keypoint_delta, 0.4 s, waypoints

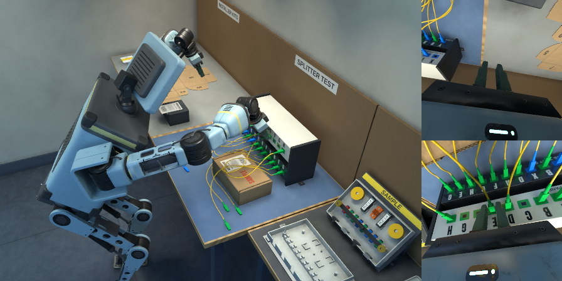R 240 983 1326, 46 86 21, -39 -1 92, 19. L -46 874 1696, 36 92 13, -35 0 94, 19. Base. Camera 1149, 0 61 80, 100 0 0

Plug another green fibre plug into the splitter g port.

R495494497501500498502500498 L500500500 B500500500
